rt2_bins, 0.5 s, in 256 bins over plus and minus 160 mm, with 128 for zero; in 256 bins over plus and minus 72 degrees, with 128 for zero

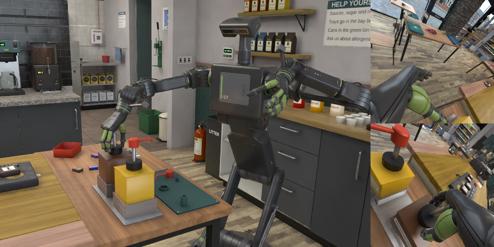R 656 -200 183, 1 -1 -100, 100 10 0, 63, tips 15 8 125, 24 86 126, 6 86 125, -10 40 64, -22 39 59. L 458 311 413, 73 -51 -45, -47 -86 21, 96, tips 15 12 123, 21 -106 124, 4 -106 125, -13 -107 122, -28 -104 102. Base. Camera 1510 837 613, -76 -61 -24, -63 78 2

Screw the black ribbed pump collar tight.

0 129 127 128 128 128 205 89 128 128 128 128 128 128 128 128 128 128 129 129 128 128 128 128 128 128 128 128 128 0 128 128 128 128 128 128 128 128 128 128 128 128 128 128 128 128 128 128
